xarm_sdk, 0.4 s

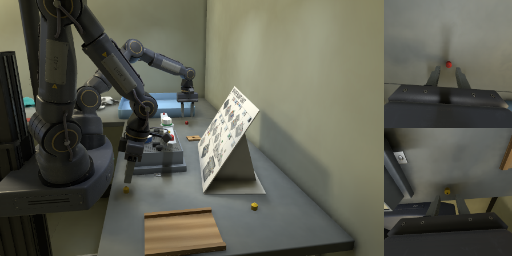R 250 -208 57, -24 0 -97, 0 -100 0, 38. L 535 487 56, 0 0 -100, -100 0 0, 38. Base. Camera 309 -995 451, 16 94 -30, 99 -17 1
right.set_servo_cartesian([250.4, -207.6, 57.4, -179.8, 13.9, 0.3])
right.set_gripper_position(290)
left.set_servo_cartesian([535.4, 486.9, 56.3, -179.9, -0.1, -89.9])
left.set_gripper_position(294)
base.move(0.0, 0.0, 0.0)

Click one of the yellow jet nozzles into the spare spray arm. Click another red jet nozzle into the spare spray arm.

right.set_servo_cartesian([243.9, -206.8, 28.8, -179.8, 13.9, 0.2])
left.set_servo_cartesian([533.5, 486.7, 27.2, -179.9, -0.1, -89.9])
base.move(-0.1, -0.1, 0.0)
